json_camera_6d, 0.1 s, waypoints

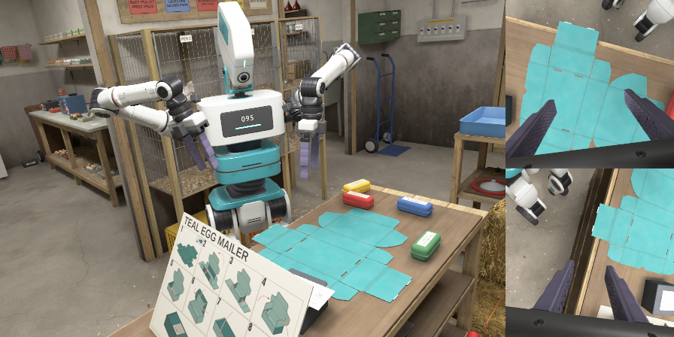R -139 -10 1140, 39 85 35, 73 -5 -68, 50. L 183 3 1175, 2 95 30, 39 -29 87, 110. Base. Camera 671, -10 -93 -34
{"right": {"position": [-0.139, -0.010, 1.140], "rotation": [0.559, -0.519, 0.647, 0.734, -0.054, -0.677], "gripper": 0.050}, "left": {"position": [0.183, 0.003, 1.175], "rotation": [-0.920, -0.105, 0.378, 0.392, -0.285, 0.875], "gripper": 0.110}, "base": [0.000, 0.000, 0.000]}

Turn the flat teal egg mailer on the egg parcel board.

{"right": {"position": [-0.145, 0.034, 1.154], "rotation": [0.773, -0.596, 0.219, 0.373, 0.147, -0.916], "gripper": 0.050}, "left": {"position": [0.188, 0.083, 1.141], "rotation": [-1.000, -0.016, -0.018, -0.013, -0.267, 0.964], "gripper": 0.110}, "base": [0.000, 0.000, 0.000]}
